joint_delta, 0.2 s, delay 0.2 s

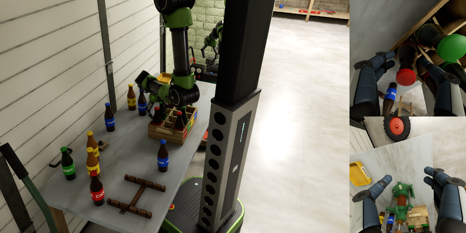R joints 52 15 81 36 -80 113, 446 -580 243, 0 0 -100, -97 -24 0, 68, tips 0 -43 145, 12 42 147, -12 42 147. L joints -13 -19 102 38 -93 76, 297 104 149, 0 2 -100, -42 -91 -2, 52, tips 0 35 145, 12 -34 147, -12 -35 147. Torso joints 837. Base. Camera -654 1040 1040, 54 -62 -56, -74 -67 2

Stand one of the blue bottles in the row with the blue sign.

R499501498499501500501t500500500i500500500m500500500 L557578572517374591501t500500500i500499500m500500500 B500500500
